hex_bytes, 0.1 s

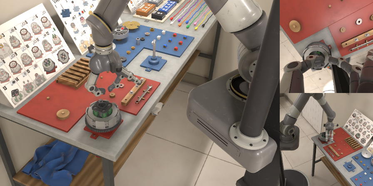R -117 737 955, 0 100 0, 83 0 56, 11, tips 0 -18 158, 30 125 157, 0 16 160, -30 124 158. Base. Camera 862, 0 61 79, 100 -1 0

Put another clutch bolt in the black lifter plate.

80F89483F801800580EC9800800800800800800800800800800800800800800800
